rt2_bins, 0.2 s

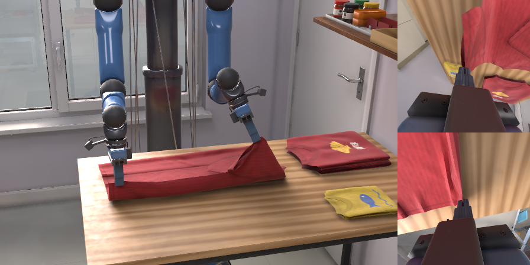R 603 -190 84, 13 2 -99, 98 16 13, 2. L 561 276 203, 30 41 -86, -95 14 -26, 2. Base. Camera 2230 -127 944, -91 11 -39, 12 99 1

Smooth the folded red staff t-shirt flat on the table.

0 121 126 130 130 120 128 255 109 125 133 131 117 136 255 128 128 128
